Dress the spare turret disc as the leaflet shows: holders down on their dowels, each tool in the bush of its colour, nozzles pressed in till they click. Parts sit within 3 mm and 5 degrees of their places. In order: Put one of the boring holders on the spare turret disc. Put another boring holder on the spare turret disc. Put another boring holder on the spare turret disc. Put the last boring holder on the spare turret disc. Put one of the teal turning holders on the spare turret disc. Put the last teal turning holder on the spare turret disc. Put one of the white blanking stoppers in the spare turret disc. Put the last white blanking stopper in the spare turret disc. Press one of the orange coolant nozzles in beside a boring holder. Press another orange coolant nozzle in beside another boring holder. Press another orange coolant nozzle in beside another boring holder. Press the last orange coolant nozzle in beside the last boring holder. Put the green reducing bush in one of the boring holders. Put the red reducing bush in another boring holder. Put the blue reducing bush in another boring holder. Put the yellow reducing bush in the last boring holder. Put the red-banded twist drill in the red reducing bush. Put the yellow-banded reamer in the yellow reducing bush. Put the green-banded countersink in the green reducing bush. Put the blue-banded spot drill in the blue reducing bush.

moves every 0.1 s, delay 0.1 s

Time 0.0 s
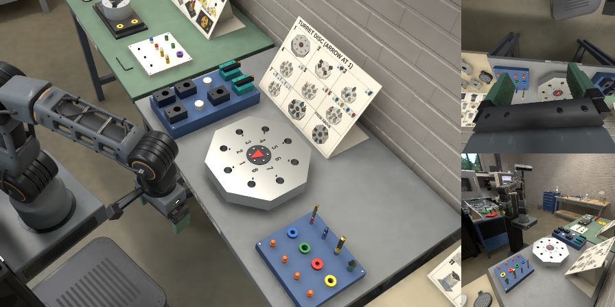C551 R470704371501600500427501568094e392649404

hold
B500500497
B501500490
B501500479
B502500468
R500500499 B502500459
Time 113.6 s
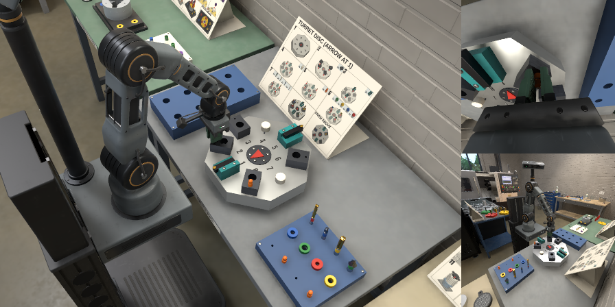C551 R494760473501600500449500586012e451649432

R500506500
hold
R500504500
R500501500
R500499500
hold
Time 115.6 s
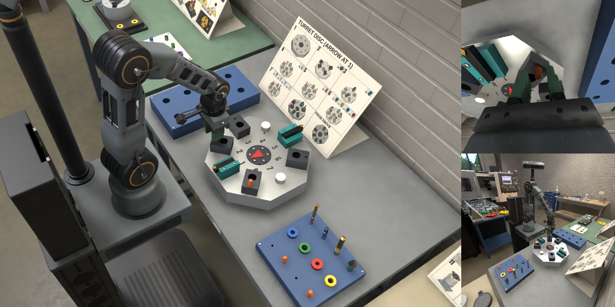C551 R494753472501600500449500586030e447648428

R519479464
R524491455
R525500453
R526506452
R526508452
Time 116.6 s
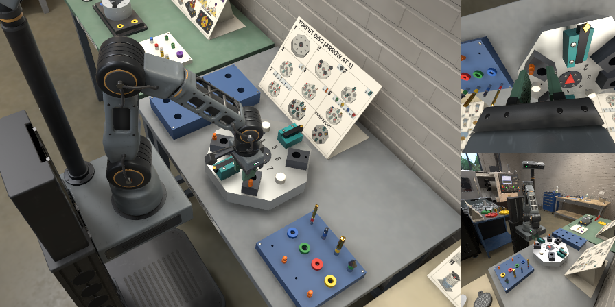C551 R518749428501600501449500586030e450648423

R526509452
R526509452
R526510452
R526511452
R525514452
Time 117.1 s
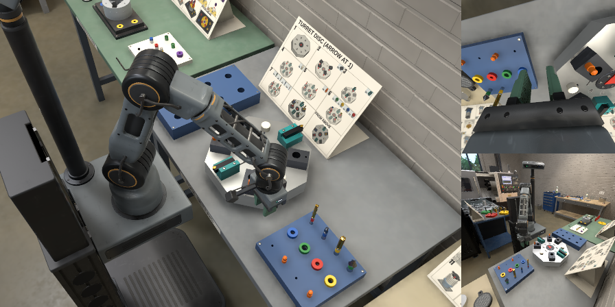C551 R532753402501600500449500586030e465652416

R523519455
R521524460
R516528471
R510529482
R506523491
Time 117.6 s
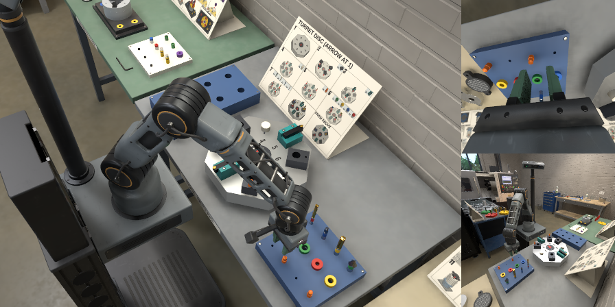C551 R543763380501600500449500586030e480661405

R502516497
R501508499
hold
hold
hold
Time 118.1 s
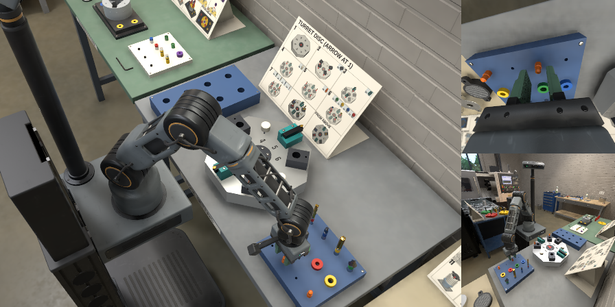C551 R544771378501600499449501586030e485665402

hold
R500505500
R499510500
R499516500
R500518500500500500470
R500515500
R500509500
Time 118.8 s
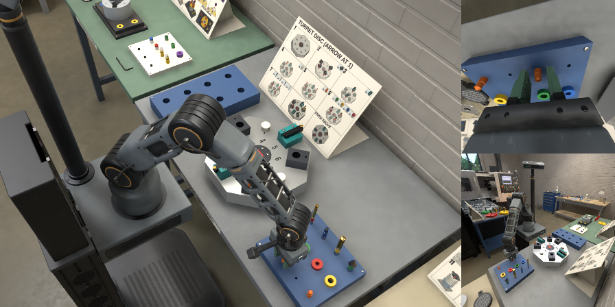C551 R544777378501600499449501586030e488667401

R500504500
hold
hold
hold
hold
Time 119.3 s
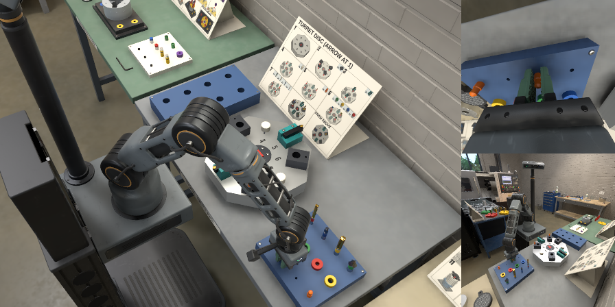C551 R544779378501600499449501586012e489668401

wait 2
R500492500
R500483500
R499471502
R498462506
R495459518
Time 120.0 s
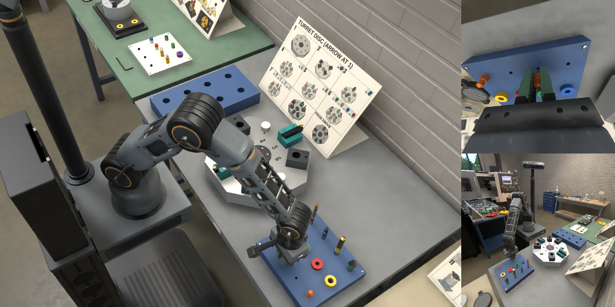C551 R544772378501600499449501586012e485665402

R491462532
R488471543
R486480549
R484488552
R484492554
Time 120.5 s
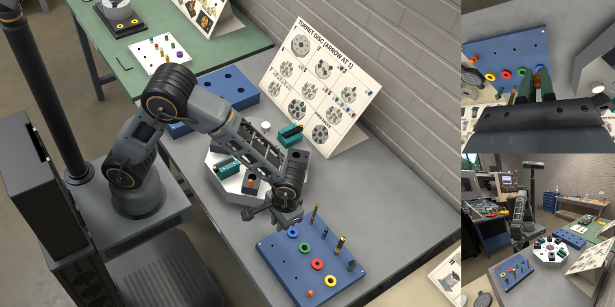C551 R539755396502600499449502586012e472655413

R484494554
R484494554
R484494554
R484495555
R485495555
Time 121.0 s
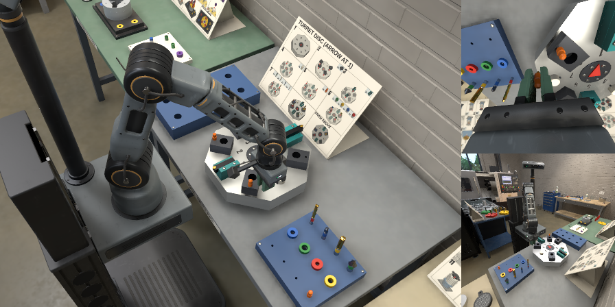C551 R531751425502600499449502586012e461650422

R485495554
R484495554
R484494554
R485494555
R485495555
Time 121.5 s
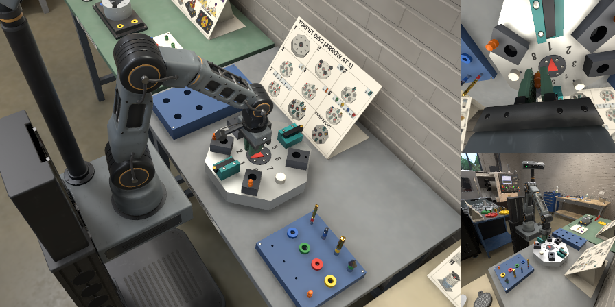C551 R522747454502600499449501586012e456649428

R485496555
R484498554
R485503553
R487510550
R490519539
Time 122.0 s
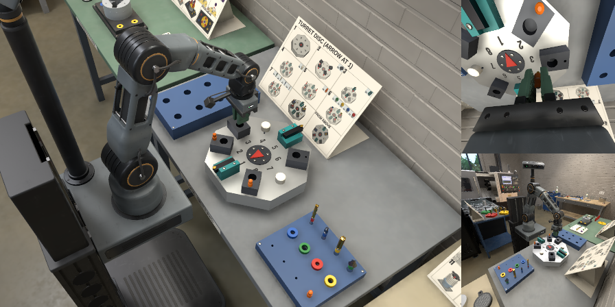C551 R514746483501600500449501586012e458651437

R493524526
R496522514
R499515506
R500508501
hold
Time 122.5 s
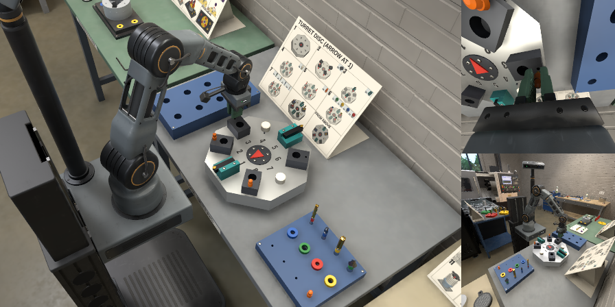C551 R510756495501600500449500586012e463655446

hold
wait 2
R500501500
R500502500501500500500
R500503500
R500504500501500499500
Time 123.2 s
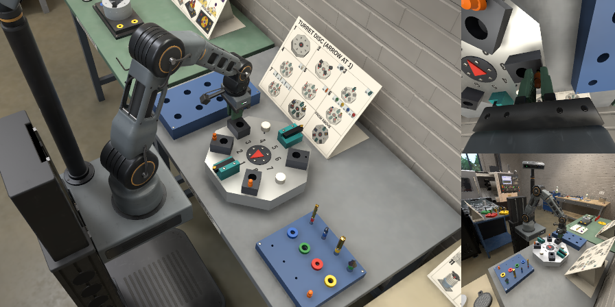C551 R510757495501600501449500586012e463655446

R500506500
R500506500
R500506500
R500507500
R500508500
